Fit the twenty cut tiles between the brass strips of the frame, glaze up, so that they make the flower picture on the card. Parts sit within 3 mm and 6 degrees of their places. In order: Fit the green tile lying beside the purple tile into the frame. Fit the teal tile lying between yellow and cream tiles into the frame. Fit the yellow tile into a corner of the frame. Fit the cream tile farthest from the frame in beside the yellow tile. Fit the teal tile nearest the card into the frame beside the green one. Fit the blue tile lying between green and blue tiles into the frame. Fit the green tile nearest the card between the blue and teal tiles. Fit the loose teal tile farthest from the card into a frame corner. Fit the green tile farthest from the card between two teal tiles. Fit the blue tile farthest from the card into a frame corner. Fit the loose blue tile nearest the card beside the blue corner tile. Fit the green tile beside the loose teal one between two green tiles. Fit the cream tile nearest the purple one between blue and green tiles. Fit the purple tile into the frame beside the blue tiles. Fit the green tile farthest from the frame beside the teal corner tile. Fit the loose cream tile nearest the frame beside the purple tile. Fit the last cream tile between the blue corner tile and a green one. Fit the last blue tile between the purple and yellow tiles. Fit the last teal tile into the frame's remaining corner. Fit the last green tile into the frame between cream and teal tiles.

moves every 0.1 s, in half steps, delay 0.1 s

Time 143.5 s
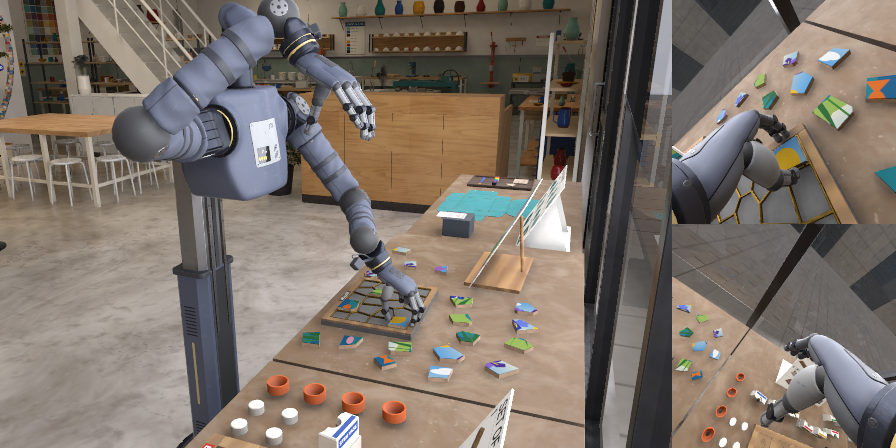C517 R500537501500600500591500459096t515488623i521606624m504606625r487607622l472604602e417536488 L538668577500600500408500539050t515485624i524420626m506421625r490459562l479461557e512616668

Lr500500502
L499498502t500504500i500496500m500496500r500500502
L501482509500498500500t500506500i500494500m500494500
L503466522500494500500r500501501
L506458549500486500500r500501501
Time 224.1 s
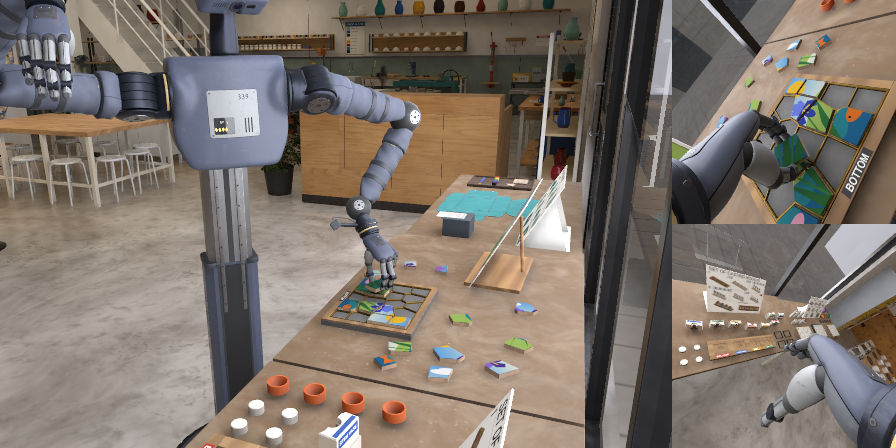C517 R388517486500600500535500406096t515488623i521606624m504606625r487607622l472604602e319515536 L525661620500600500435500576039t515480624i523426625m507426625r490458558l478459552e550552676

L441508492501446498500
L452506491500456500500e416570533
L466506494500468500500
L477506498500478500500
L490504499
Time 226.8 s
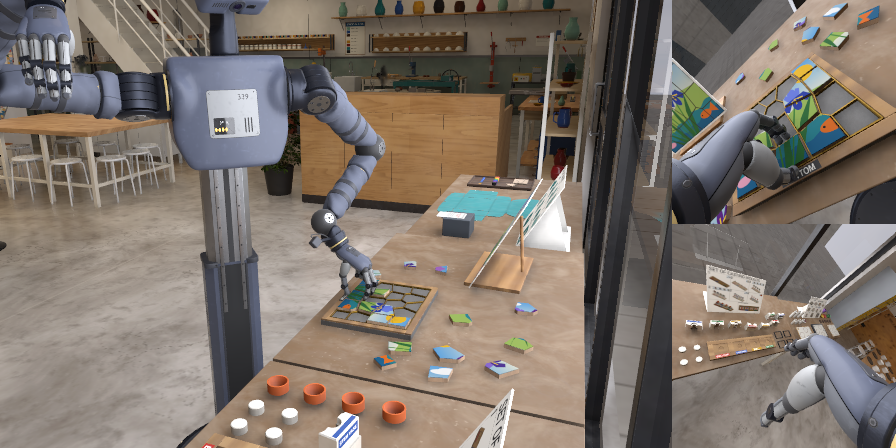C517 R388517486500600500535500406096t515488623i521606624m504606625r487607622l472604602e319515536 L512668618500600500408500538045t514484624i524423626m507423625r490458558l478459552e524576685

Lt501502500m500498500r500500503l501502503
Lr500500504l501502503
Lr500500504l500501502
Lr500500502l500500502
Lr500500502
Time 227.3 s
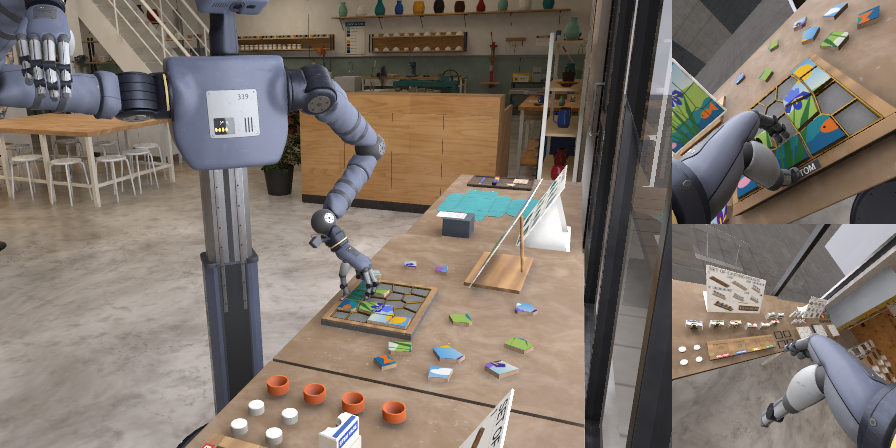C517 R388517486500600500535500406096t515488623i521606624m504606625r487607622l472604602e319515536 L512668618500600500408500538049t515485624i524422626m507421625r490458563l478461556e524576685

Lr500500502l501500502
hold
L505492498500502500500t500508500i500492500m500492500r500501501l500500502
L513480494500508500500t500509500i500491500m500491500r500501501
L528474487500522500500
L549478475500536500500r500501501
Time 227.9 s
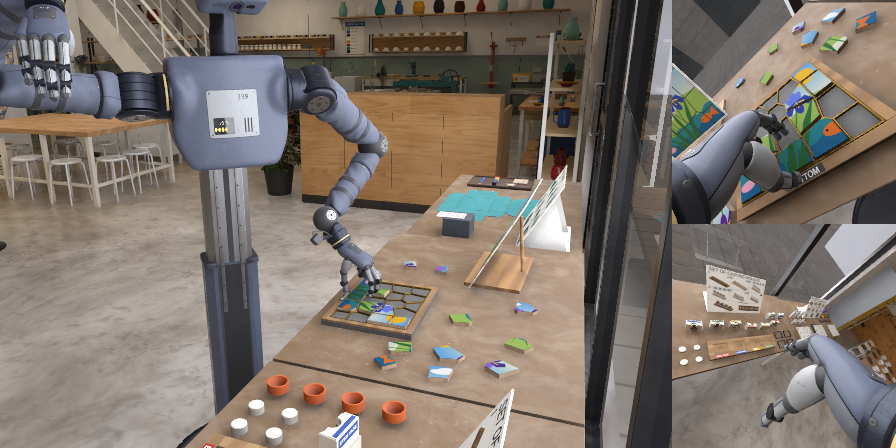C517 R388517486500600500535500406096t515488623i521606624m504606625r487607622l472604602e319515536 L514664617500600500411500546065t515493625i524413626m507413625r490459565l478461559e530572684

L565486468500546500500
L572494464500552500500
L573502462499554502500
L573506462499556502500
L573506462500556500500
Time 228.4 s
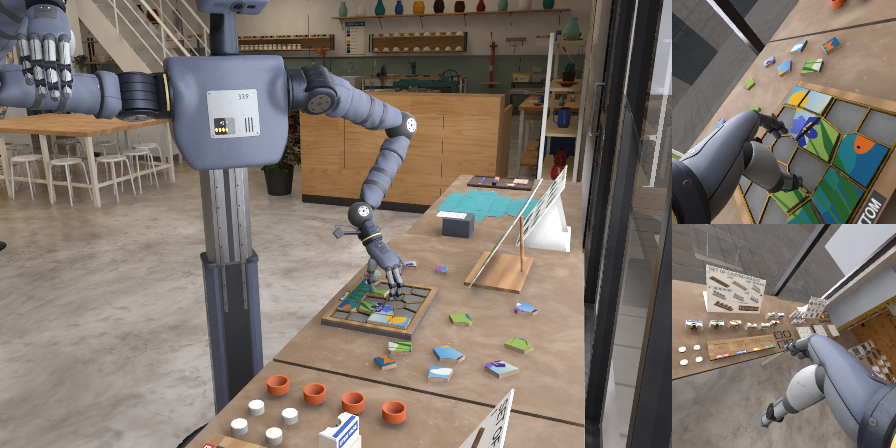C517 R388517486500600500535500406096t515488623i521606624m504606625r487607622l472604602e319515536 L533663607500600500442500582066t515494624i524413626m507413625r490460566l478461559e550556673

L572504460498554499500
L571502455500552500500
L573500450500552500500
L569498444499550502500
L560496441499544502500
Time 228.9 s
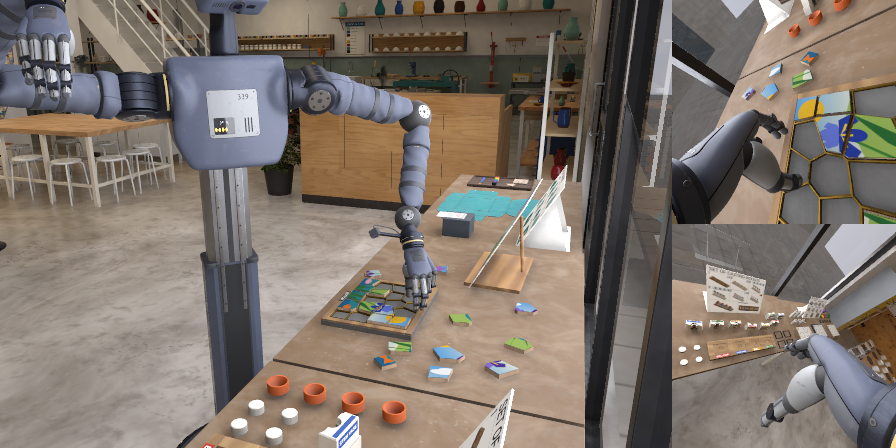C517 R388517486500600500535500406096t515488623i521606624m504606625r487607622l472604602e319515536 L553664595500600500489500599066t515494624i524413626m507413625r490460566l478461559e557551664

L551492435500538500500
L535494432500528500500
L525494430498520499500e507522456
L516494425498518499500e501532462
L505500408500514500500
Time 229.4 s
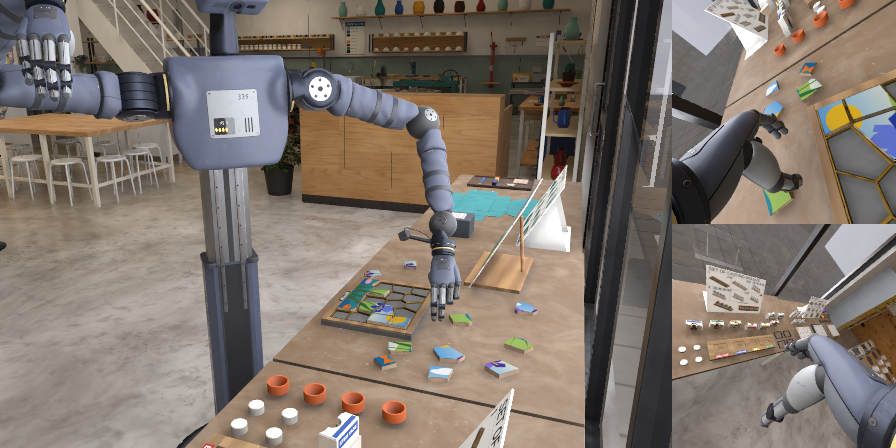C517 R388517486500600500535500406096t515488623i521606624m504606625r487607622l472604602e319515536 L562663577500600500515500599066t515494624i524413626m507413625r490460566l478461559e560555651

L497502384500512500500
L487506372500508500500
L478508371500504500500
L471510373
L470510381e474534401
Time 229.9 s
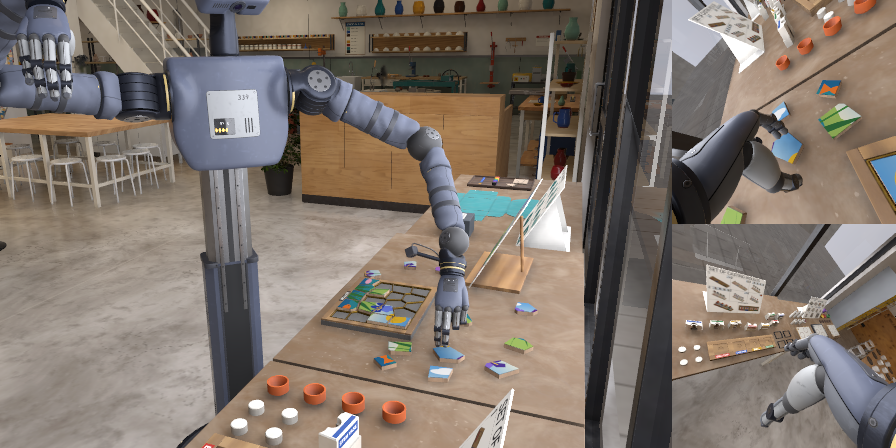C517 R388517486500600500535500406096t515488623i521606624m504606625r487607622l472604602e319515536 L559665543500600501521499598066t515494624i524413626m507413625r490460566l478461559e557567627

L473510397e470528411
L480508414e469524425
L486508440e475518446
L490506462
L495504483
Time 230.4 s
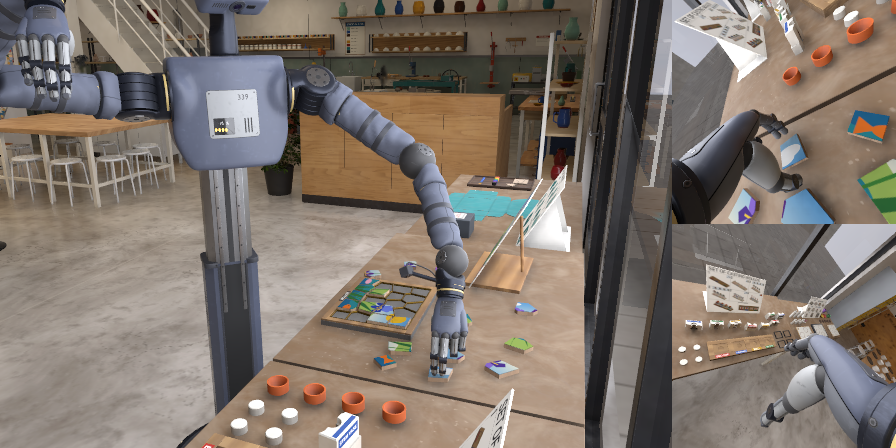C517 R388517486500600500535500406096t515488623i521606624m504606625r487607622l472604602e319515536 L553667523500600501521499598066t515494624i524413626m507413625r490460566l478461559e550573609

hold
hold
hold
L503516499
L506528496500498500500
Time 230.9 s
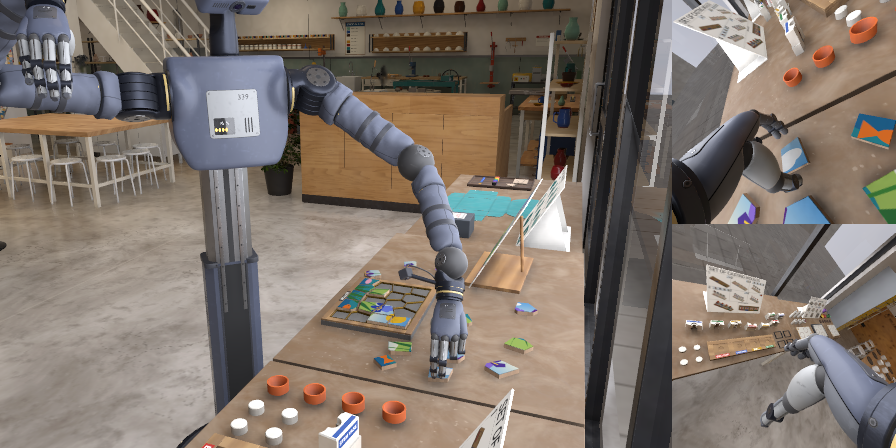C517 R388517486500600500535500406096t515488623i521606624m504606625r487607622l472604602e319515536 L554668522500600500521500598066t515494624i524413626m507413625r490460566l478461559e550573609

L503526497
L502514501
hold
hold
L500500500
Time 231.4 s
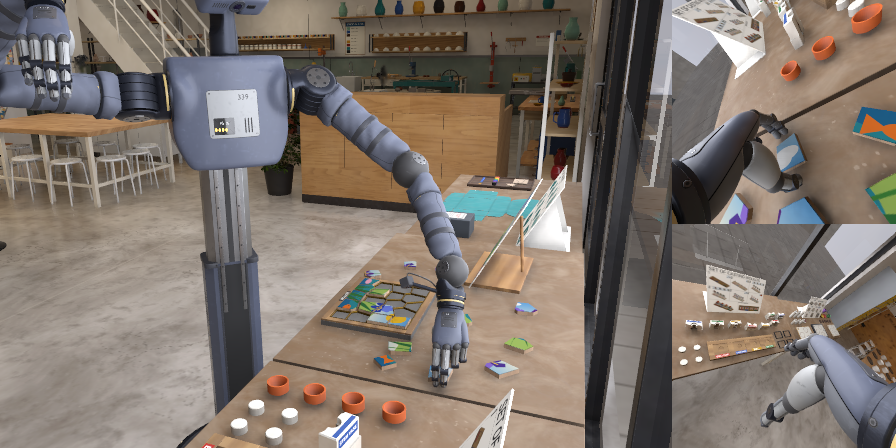C517 R388517486500600500535500406096t515488623i521606624m504606625r487607622l472604602e319515536 L554672522500600500520500598066t515494624i524413626m507413625r490460566l478461559e546577607

hold
Lt500496500i500504500m500504500
Lt500488500i500511500m500512500
Lt500488500i500511500m500512500
Lt500489500i500511500m500511500
